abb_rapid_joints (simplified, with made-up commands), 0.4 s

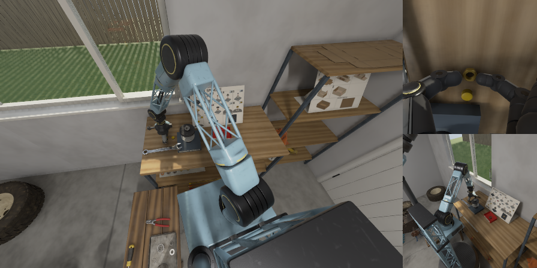R joints -11 46 13 106 -19 30 48, 664 235 10, 0 0 -100, 98 -19 0, 23, tips 0 -26 158, 30 124 157, 0 20 160, -30 125 157. Torso joints 531. Camera 10 179 854, 57 -20 -80, -33 -94 0
MoveAbsJ [-11.2,46.3,13.1,105.6,-19.2,30.0,48.1], v10, fine, tool0;
g_MoveTo 22.9;
Set_thumb [0.0,-25.7,158.4];
Set_index [30.3,124.4,157.3];
Set_middle [0.0,20.5,160.1];
Set_ring [-30.3,124.5,156.9];
Set_torso [530.9];

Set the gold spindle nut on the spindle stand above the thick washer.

g_MoveTo 1.1;
Set_thumb [0.0,-23.1,157.1];
Set_index [30.3,124.5,157.6];
Set_middle [0.0,15.8,159.3];
Set_ring [-30.3,124.8,156.8];
